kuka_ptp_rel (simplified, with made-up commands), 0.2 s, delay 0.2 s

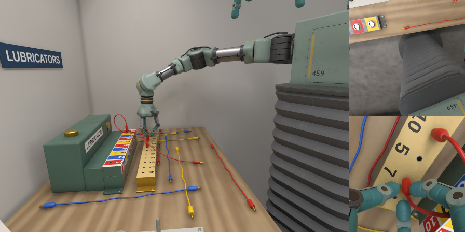R joints 91 61 -119 64 122 -74 42, 509 -558 81, 4 -2 -100, 94 -35 4, 17, tips 0 -19 146, 14 4 144, -15 4 145. L joints 130 9 -85 85 -97 129 -53, 383 -23 518, 0 0 -100, 0 -100 0, 142, tips 0 82 147, 71 -41 147, -71 -41 147. Torso joints 477. Base. Camera 761 344 384, -39 -89 -23, -91 41 -3

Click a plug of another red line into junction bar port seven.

R: PTP_REL {A1 -0.08, A2 -0.12, A3 0.03, A4 -0.20, A5 0.08, A6 -0.03, A7 -0.07}
R: GRIP(21.6)
R: SET_index({index_x 1.7, index_y 2.5, index_z 1.1})
R: SET_middle({middle_x -1.1, middle_y 3.3, middle_z 0.1})
L: PTP_REL {A1 -0.03, A2 -0.01, A3 -0.08, A4 -0.11, A5 -0.02, A6 0.00, A7 -0.13}
